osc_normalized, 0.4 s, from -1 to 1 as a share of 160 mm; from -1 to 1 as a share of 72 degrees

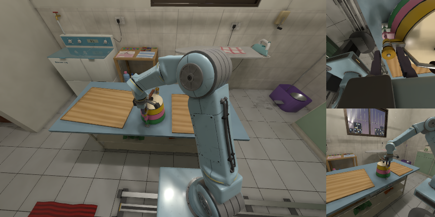R 435 322 185, 0 0 -100, 100 -9 0, 32. Base. Camera 19 188 674, 67 3 -74, 4 -100 0

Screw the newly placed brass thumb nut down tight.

[0.030, -0.073, 0.002, 0.000, 0.003, 0.647, 0.11, 0.000, 0.000, 0.000]
